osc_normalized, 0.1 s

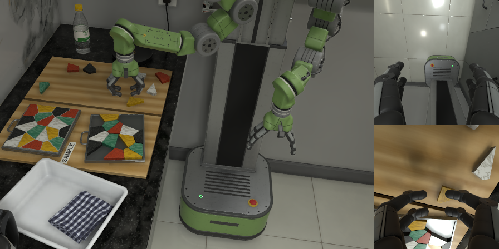R 224 -461 55, 1 -1 -100, -28 96 -1, 31, tips 19 -24 130, 18 23 130, -18 23 130, -18 -24 130. L 380 77 26, 0 0 -100, 0 -100 0, 126, tips 18 74 147, 18 -74 147, -18 -74 147, -18 74 147. Base. Camera 1406 -172 978, -75 -3 -66, -10 99 7

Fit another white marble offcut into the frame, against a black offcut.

[-0.175, 0.015, 0.000, -0.002, -0.002, 0.106, 0.48, 0.000, 0.000, 0.000, 0.000, 0.000, 0.000, 0.000, 0.000, 0.000, 0.000, 0.000, 0.000, 0.000, 0.000, 0.000, 0.000, 0.000, 0.000, -1.00, 0.000, 0.000, 0.000, 0.000, 0.000, 0.000, 0.000, 0.000, 0.000, 0.000, 0.000, 0.000, 0.000, 0.000, 0.000]
